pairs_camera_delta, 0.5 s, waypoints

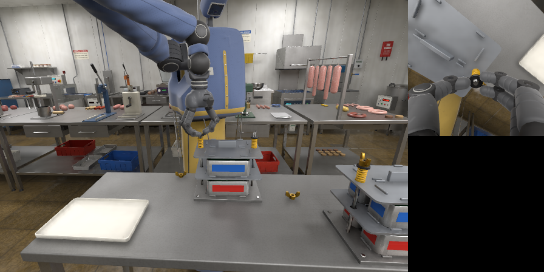R -14 -6 805, 1 95 32, -89 16 -43, 17, tips 0 -22 159, 15 16 160, -15 18 160. Base. Camera 485, -2 -95 -31

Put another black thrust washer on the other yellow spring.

position x=+0 y=+12 z=+4 rotation rx=-0.1 ry=-0.2 rz=-0.1 grip=-14 thumb thumb_x=+0 thumb_y=+3 thumb_z=-2 index index_x=+0 index_y=-2 index_z=-1 middle middle_x=+0 middle_y=-3 middle_z=-2 | base forward=+0 left=+0 turn_left=+0.1
